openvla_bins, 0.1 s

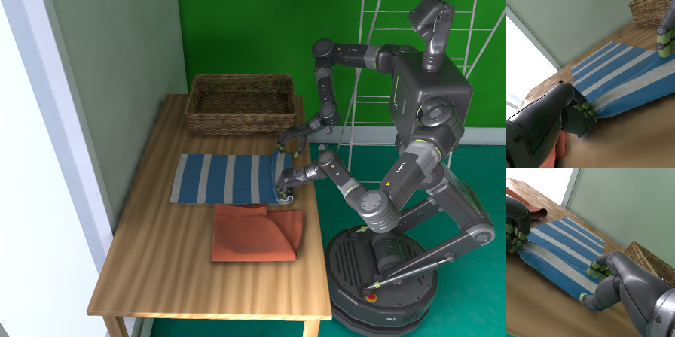R 144 -61 1721, -28 83 48, -96 -22 -18, 41, tips 14 19 124, 21 75 125, 4 75 125, -13 75 122, -27 78 109. L 120 78 1598, -23 66 72, 97 22 11, 1, tips 12 -37 124, 17 -53 125, 3 -53 126, -12 -48 122, -28 -49 110. Base. Camera 1080, 0 -78 -62

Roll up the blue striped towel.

128 129 129 128 129 127 111 128 128 128 128 128 128 128 128 128 128 128 128 128 128 128 128 128 128 128 128 128 1 128 128 128 128 128 128 128 128 128 128 128 128 128 128 128 128 128 128
